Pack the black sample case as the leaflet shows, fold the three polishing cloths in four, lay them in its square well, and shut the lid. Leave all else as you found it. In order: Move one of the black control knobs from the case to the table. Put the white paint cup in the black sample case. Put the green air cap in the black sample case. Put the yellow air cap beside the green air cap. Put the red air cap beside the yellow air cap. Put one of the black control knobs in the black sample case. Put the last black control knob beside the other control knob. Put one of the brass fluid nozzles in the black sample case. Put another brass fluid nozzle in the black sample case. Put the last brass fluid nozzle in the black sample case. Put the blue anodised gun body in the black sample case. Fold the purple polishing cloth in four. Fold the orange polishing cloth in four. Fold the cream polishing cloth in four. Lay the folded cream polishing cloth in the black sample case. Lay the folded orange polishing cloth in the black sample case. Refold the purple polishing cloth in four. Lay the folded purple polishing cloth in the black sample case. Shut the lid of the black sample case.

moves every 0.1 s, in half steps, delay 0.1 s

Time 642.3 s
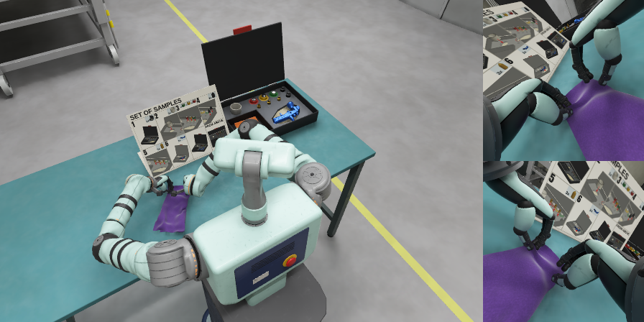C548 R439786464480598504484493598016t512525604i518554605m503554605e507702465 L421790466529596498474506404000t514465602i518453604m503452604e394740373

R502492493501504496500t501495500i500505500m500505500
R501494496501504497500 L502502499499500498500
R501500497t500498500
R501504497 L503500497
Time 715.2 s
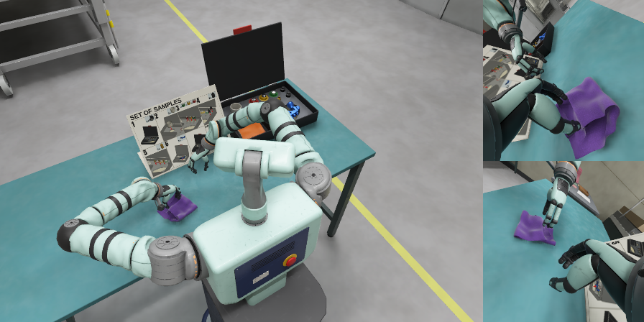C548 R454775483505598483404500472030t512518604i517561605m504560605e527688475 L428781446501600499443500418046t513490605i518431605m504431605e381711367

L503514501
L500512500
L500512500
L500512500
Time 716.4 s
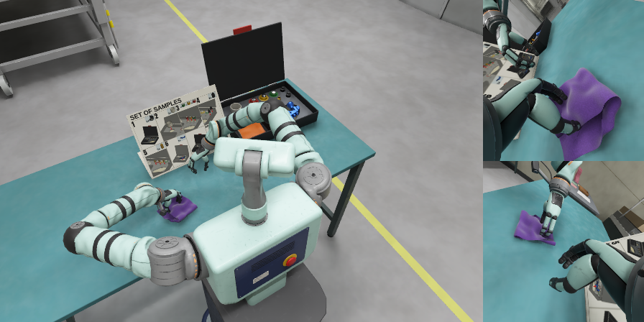C548 R454775483505598483404500472030t512518604i517561605m504560605e527688475 L428789447500600500443500418046t513490605i518431605m504431605e383716369

L502498499
L502500499
L502502499
L502502499
L502502499
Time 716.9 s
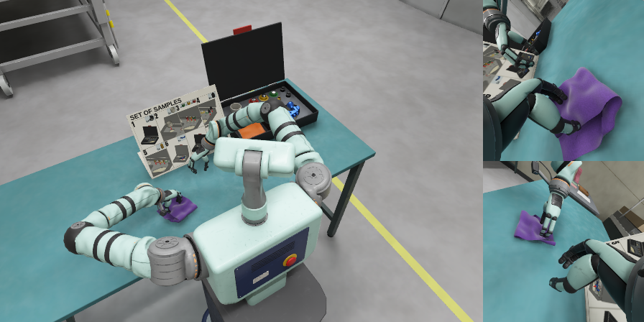C548 R454775483505598483404500472030t512518604i517561605m504560605e527688475 L428790447500600500443500418046t513490605i518431605m504431605e383716369

L501502497
hold
hold
L502490499m500501500
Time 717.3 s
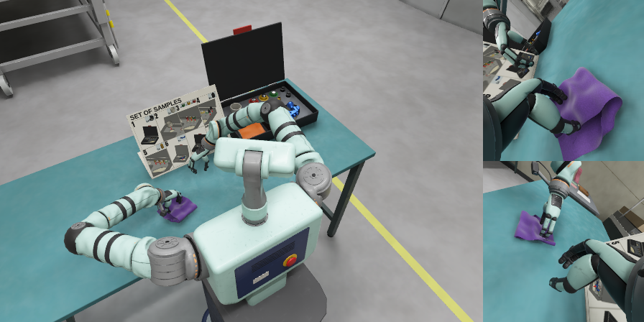C548 R454774483505598483404500472030t512518604i517561605m504560605e527688475 L428790447500600500443500418046t513490605i518431605m503431605e383717369

L501482497
L501476497
L504474499
L503476497
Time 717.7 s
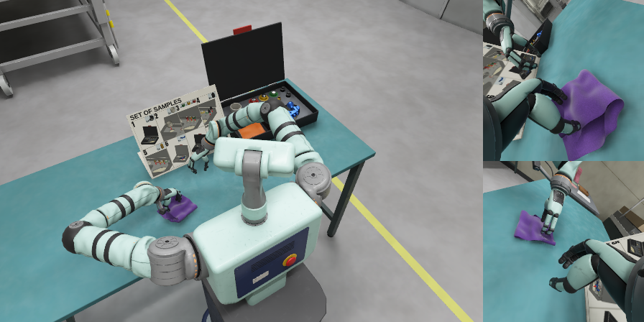C548 R454775483505598483404500472030t512518604i517561605m504560605e527688475 L428787447500600500443500418046t513490605i518431605m504432605e383715369

L505478496500498500500t500499500i500501500
L509482495500484500500
L510486492500470500500
L512490492502464499500m500501500
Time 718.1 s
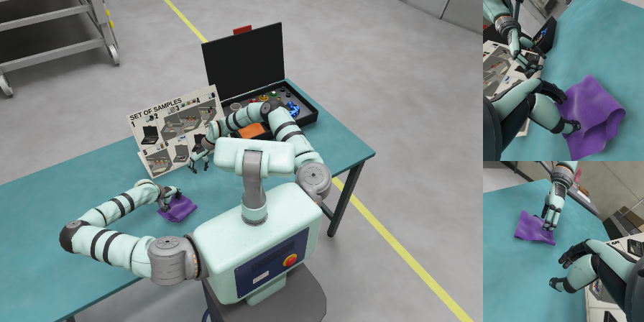C548 R454775483505598483404500472030t512518604i517561605m504560605e527688475 L429783446500600500450500413045t513489605i518432605m504432605e382713368

L512490492502464499500m500500501
L512490492502464499500t500495500i500503500m500501500
L514490491502462499500t500498500i500502500m500502500
L514490491502462499500t500495499i500504499m500503499
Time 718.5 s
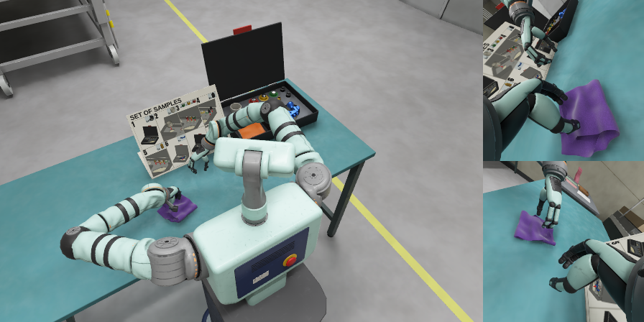C548 R454774483505598483404500472030t512518604i517561605m504560605e527688475 L431781445500600501476501403041t513487605i518434605m504432605e382717365

L513490494503464501500t499500500i500501500m500501500
L514492491503464501500t500501500
L514494491502462499500m500501500
L514496491502464499500m500501500
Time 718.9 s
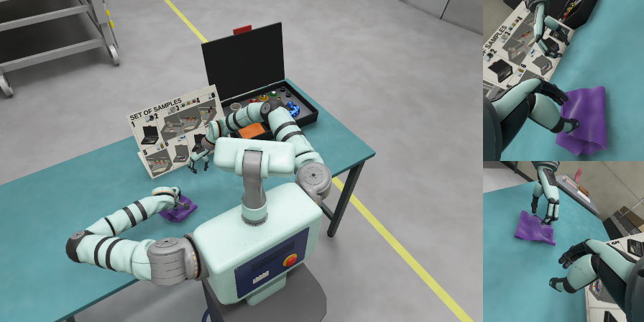C548 R454775483505598483404500472030t512518604i517561605m504560605e527688475 L434780443500600503505503400039t513486604i518435605m504434605e383722365

L515498493503468501500m499500500
L514500491501468502500t500499500i500501500m500501500
L514500491501466502500t499500500m501500500
L515500493503468501500t500495500i500503500m500502500
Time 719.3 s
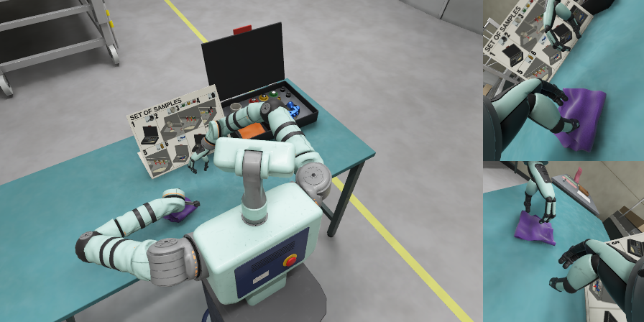C548 R454775483505598483404500472030t512518604i517561605m504560605e527688475 L436780442499600504531504405039t513486604i518435605m503435605e387729368

L515500493503468503500t500498500i500501500
L514500491503468503500t500495500i500503500m500502500e527528525
L514500491503468501500t500501500i500501500m501500500e529528524
L515502493501466502500t500501500m500501500e532534521
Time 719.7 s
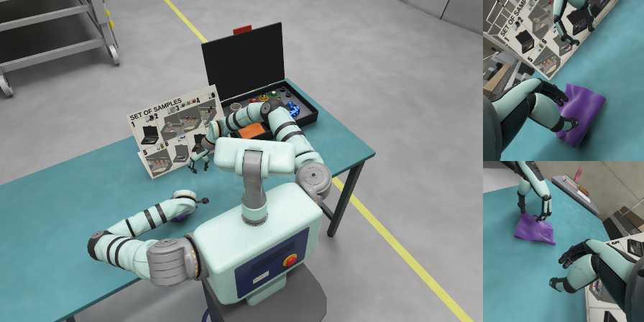C548 R454775483505598483404500472030t512518604i517561605m504560605e527688475 L438780440496600505551506414034t513484604i518437605m503437605e392736373

L515502493501466502500t500501500e536536520
L512500492501472502500
L510500492501478502500
L507498496503482501500
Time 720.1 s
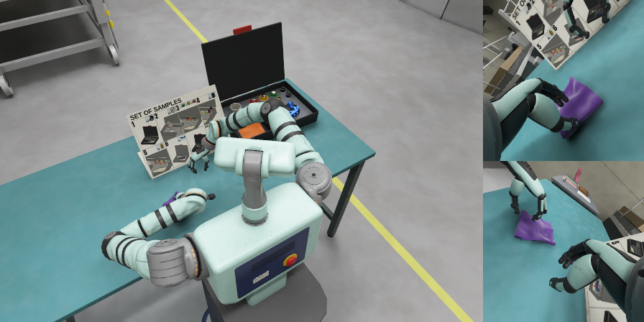C548 R454775483505598483404500472030t512518604i517561605m504560605e527688475 L441781439495600505571507430034t513484604i518438605m503438605e399743376

L505498496503488501500
hold
L501498497500498500500
hold
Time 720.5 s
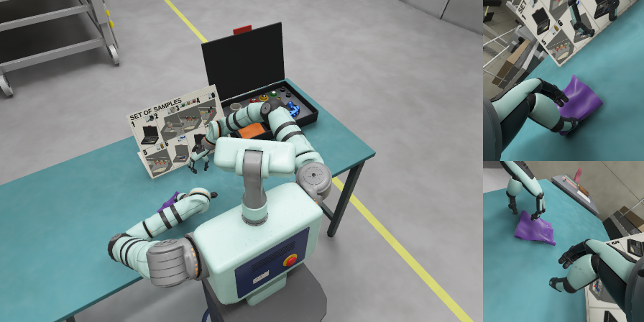C548 R454775483505598483404500472030t512518604i517561605m504560605e527688475 L442781439494600506576508436034t513484604i518438605m503438605e403747377

hold
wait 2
L501504497
L501512497
L503516497
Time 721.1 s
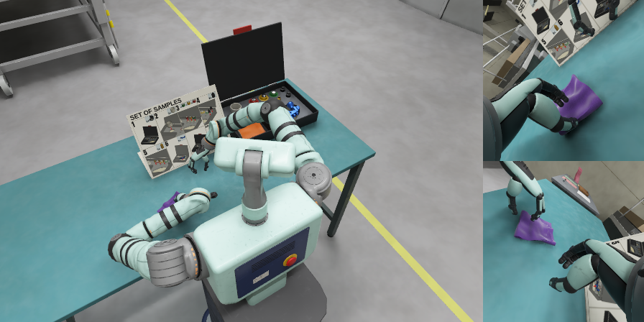C548 R454775483505598483404500472030t512518604i517561605m504560605e527688475 L442782439494600506577508436034t513484604i518438605m503438605e403747377

L503514497
L502514499
L502514499
L501512497
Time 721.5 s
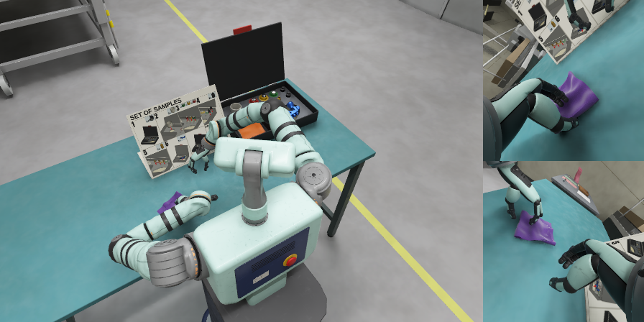C548 R454775483505598483404500472030t512518604i517561605m504560605e527688475 L442786439494600506577508436034t513484604i518438605m503438605e403748376

L501508497501500502500
L501504497
L501502497
hold
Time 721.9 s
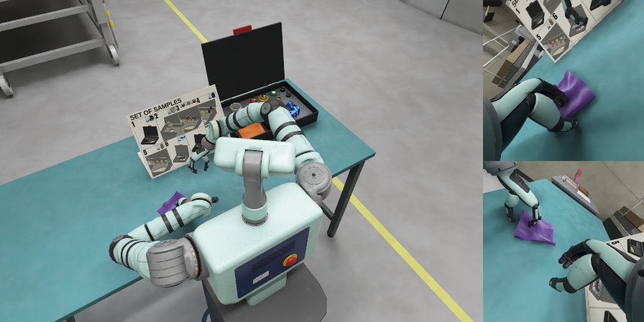C548 R454775483505598483404500472030t512518604i517561605m504560605e527688475 L442789439493600506577509436034t513484604i518438605m503438605e404749376

hold
hold
L501500497
L502502499
L500504500
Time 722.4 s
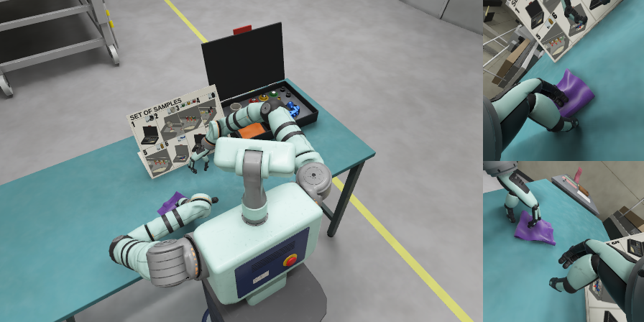C548 R454775483505598483404500472030t512518604i517561605m504560605e527688475 L442789438493600506577509436034t513484604i518438605m503438605e404749376

L499504498
L501504497
Lt500499500
hold
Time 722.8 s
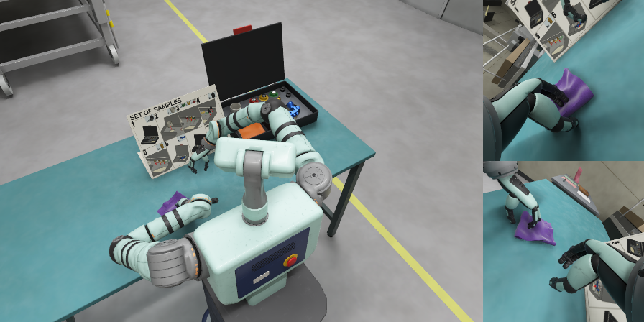C548 R454774483505598483404500472030t512518604i517561605m504560605e527688475 L442790439493600506577509436033t513484604i518438605m503438605e404749376

hold
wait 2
L499502498497500499500
L499502498497500497500
L499502498497500497500
